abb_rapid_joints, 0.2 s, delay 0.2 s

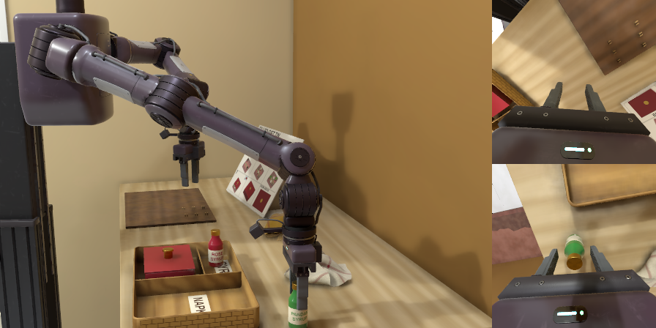R joints 71 23 -119 16 -59 28 91, 594 -419 69, 0 0 -100, -8 100 0, 63. L joints 90 61 -117 126 -67 -16 122, 331 229 167, 0 0 -100, 51 86 0, 45. Torso joints 850. Base. Camera 458 -1514 573, 3 98 -20, 100 -3 -1
T_ROB_R: MoveAbsJ [70.6,22.8,-119.4,16.4,-58.8,27.8,91.5], vmax, fine, tool0;
T_ROB_R: g_MoveTo 63.0;
T_ROB_L: MoveAbsJ [89.6,60.6,-117.3,126.3,-67.1,-16.4,121.6], vmax, fine, tool0;
T_ROB_L: g_MoveTo 44.5;
Set_torso [850.0];
Set_base [0.0,0.0,0.0];

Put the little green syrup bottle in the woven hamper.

T_ROB_R: MoveAbsJ [67.0,18.7,-135.4,11.8,-47.0,40.4,104.4], vmax, fine, tool0;
T_ROB_L: MoveAbsJ [89.6,60.6,-117.3,126.3,-67.0,-16.4,121.6], vmax, fine, tool0;
